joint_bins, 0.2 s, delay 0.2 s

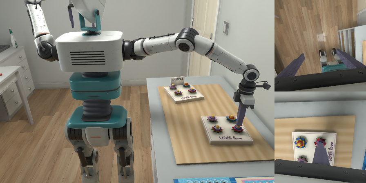R joints 60 137 -127 58 -34 61 -4, -209 -728 922, 0 0 -100, -99 13 0, 0. L joints 150 21 -120 77 143 -101 46, 418 136 1280, 0 0 -100, 0 -100 0, 128. Torso joints 389. Base. Camera -1089 -287 1560, 89 4 -46, 3 -100 -3

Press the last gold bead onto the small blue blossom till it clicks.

133 125 124 124 127 127 127 0 128 127 128 128 128 128 129 255 128 128 128 128
